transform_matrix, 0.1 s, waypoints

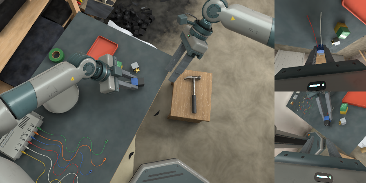R 597 -38 114, -43 51 -75, 84 -7 -53, 55. L 605 104 52, -4 -59 -80, 100 -7 1, 29. Camera 322 140 880, 28 -5 -96, -17 -99 1
right matrix: 0.325 0.843 -0.428 0.597 0.859 -0.074 0.506 -0.038 0.395 -0.532 -0.749 0.114; gripper: 0.055
left matrix: 0.063 0.997 -0.037 0.605 0.801 -0.072 -0.595 0.104 -0.596 0.008 -0.803 0.052; gripper: 0.029

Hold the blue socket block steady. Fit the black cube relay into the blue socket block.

right matrix: 0.323 0.842 -0.432 0.596 0.862 -0.074 0.502 -0.037 0.390 -0.534 -0.750 0.114
left matrix: 0.054 0.998 -0.039 0.603 0.802 -0.067 -0.594 0.105 -0.595 0.001 -0.804 0.028; gripper: 0.000
